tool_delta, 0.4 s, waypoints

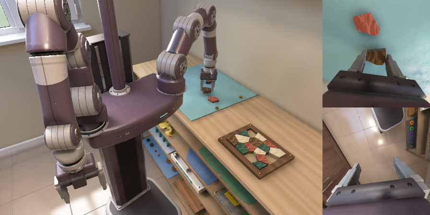R -234 577 368, 0 100 0, 92 0 39, 94. L 264 736 1158, 0 100 0, -100 0 9, 56. Base. Camera 1645, -1 60 80, 100 2 0

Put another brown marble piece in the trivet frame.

R500500500 L638458466500500539495 B500500500
